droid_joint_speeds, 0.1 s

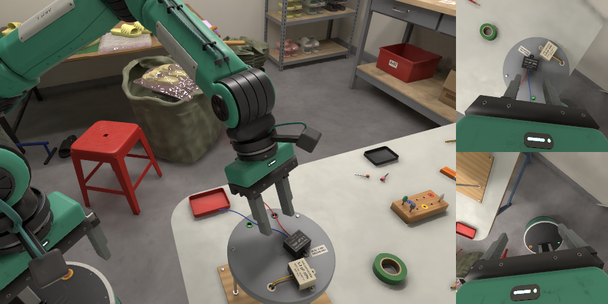R joints 98 8 -84 83 97 -98 77, 574 69 239, 0 0 -100, 0 -100 0, 110. L joints -55 143 40 79 121 -50 9, 758 328 207, 36 -13 -92, -29 -96 3, 47. Torso joints 572. Camera 870 20 607, -43 66 -62, 86 51 -5

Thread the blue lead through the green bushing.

[0.00, 0.00, 0.00, 0.00, 0.00, 0.00, 0.00, 0.00, -0.02, 0.18, -0.03, -0.19, 0.26, -0.60, 0.16, 0.62, 0.000]
